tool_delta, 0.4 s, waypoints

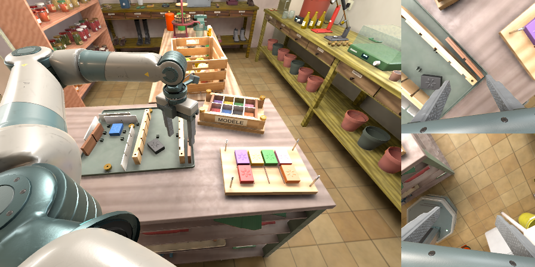R 526 395 17, 0 100 0, 83 0 -56, 128. L -72 464 448, 0 100 0, 86 -1 -52, 82. Base. Head 34 45. Camera 1426, 0 71 71, 100 0 0

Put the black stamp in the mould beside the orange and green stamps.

R500500500500500500500 L485389511501500527500 B500500500
